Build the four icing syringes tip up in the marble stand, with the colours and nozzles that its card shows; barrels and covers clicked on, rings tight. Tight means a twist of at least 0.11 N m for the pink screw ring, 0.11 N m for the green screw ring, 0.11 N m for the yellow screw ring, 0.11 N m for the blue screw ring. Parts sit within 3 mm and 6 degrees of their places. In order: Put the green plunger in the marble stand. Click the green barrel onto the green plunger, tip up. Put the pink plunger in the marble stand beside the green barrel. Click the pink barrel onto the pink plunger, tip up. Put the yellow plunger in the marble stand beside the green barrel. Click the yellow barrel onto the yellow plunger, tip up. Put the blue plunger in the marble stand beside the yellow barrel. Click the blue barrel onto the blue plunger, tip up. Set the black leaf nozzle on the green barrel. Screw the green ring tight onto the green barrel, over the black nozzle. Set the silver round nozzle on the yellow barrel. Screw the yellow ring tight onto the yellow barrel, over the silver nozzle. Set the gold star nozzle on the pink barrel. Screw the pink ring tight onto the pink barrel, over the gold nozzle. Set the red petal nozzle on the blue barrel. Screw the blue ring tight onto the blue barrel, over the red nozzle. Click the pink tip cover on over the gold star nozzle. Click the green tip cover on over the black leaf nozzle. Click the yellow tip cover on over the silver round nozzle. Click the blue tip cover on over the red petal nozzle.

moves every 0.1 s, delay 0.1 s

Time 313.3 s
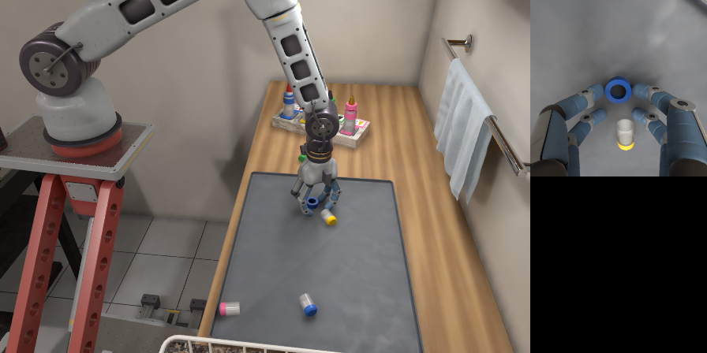C537 R532680460500600500592500538035t519475646i518525646m482525646r482476646e487535462

Rt500504500i500496500m500496500r500505500
Rt500499500i500501500m500496500r500505500
Rm500496500r500505500
Rm500496500r500505500
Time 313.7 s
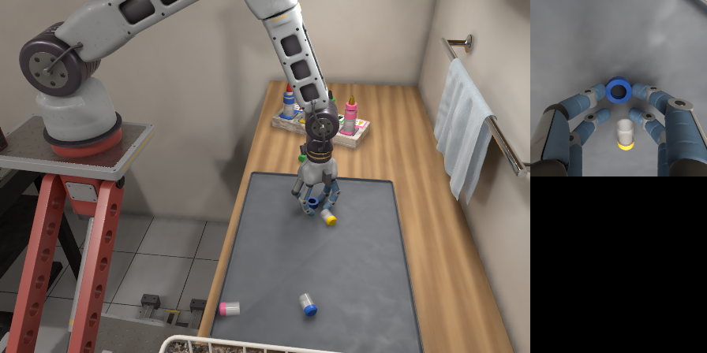C537 R532680460500600500592500538031t519477647i518524647m482521646r482482646e487535462

Rm500496500r500505500
Rm500496500r500505500
Rm500496500r500505500
Rm500496500r500505500
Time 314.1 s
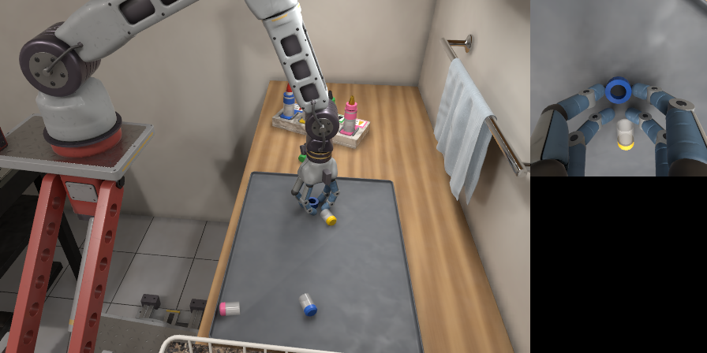C537 R532680460500600500592500538033t519476646i518525647m482516646r482487647e487535462

Rm500496500r500505500
Rm500496500r500505500
Rm500496500r500504500
Rm500496500r500503500
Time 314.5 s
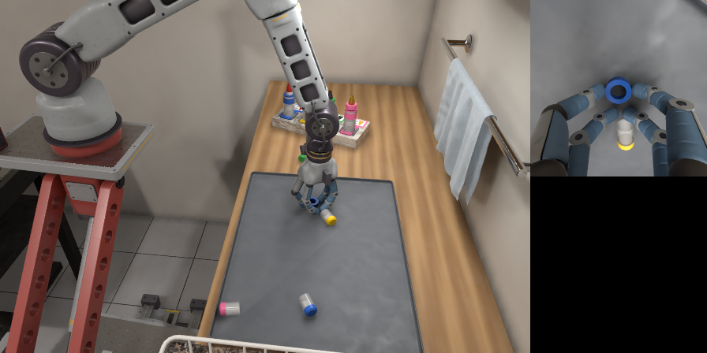C537 R532680460500600500592500538033t519476646i518525647m482511646r482493647e487535462

Rm500496500
Rm500495500
Rt500501500i500498500m500498499r500503499
R500500500500501500500t500507498i500489497m500490495r500511494
R500500501t500501500i500499500m500497499r500502499
